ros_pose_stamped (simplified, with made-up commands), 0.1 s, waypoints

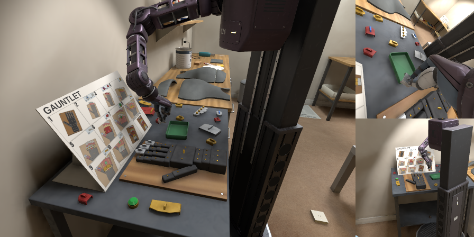R 311 -122 107, 1 0 -100, -99 -16 -1, 0, tips 12 32 104, 14 46 106, 5 37 55, -8 33 50, -18 34 45. Base. Camera 465 569 478, -27 -84 -47, -95 30 2
pose: {position: {x: 0.3107, y: -0.1219, z: 0.1067}, orientation: {x: -0.762, y: 0.648, z: -0.004, w: 0.001}}
gripper: {position: 0.0000}
thumb: {thumb_x: 0.0124, thumb_y: 0.0321, thumb_z: 0.1044}
index: {index_x: 0.0135, index_y: 0.0465, index_z: 0.1056}
middle: {middle_x: 0.0054, middle_y: 0.0370, middle_z: 0.0546}
ring: {ring_x: -0.0080, ring_y: 0.0334, ring_z: 0.0499}
little: {little_x: -0.0179, little_y: 0.0335, little_z: 0.0450}
base: {forward: 0.0000, left: 0.0000, turn_left: 0.000}

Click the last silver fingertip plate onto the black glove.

pose: {position: {x: 0.2839, y: -0.0572, z: 0.1102}, orientation: {x: -0.556, y: 0.831, z: -0.001, w: -0.001}}
gripper: {position: 0.0004}
thumb: {thumb_x: 0.0144, thumb_y: 0.0391, thumb_z: 0.1024}
index: {index_x: 0.0146, index_y: 0.0401, index_z: 0.1029}
middle: {middle_x: 0.0053, middle_y: 0.0370, middle_z: 0.0551}
ring: {ring_x: -0.0081, ring_y: 0.0339, ring_z: 0.0493}
little: {little_x: -0.0179, little_y: 0.0345, little_z: 0.0440}
base: {forward: 0.0008, left: -0.0001, turn_left: 0.000}
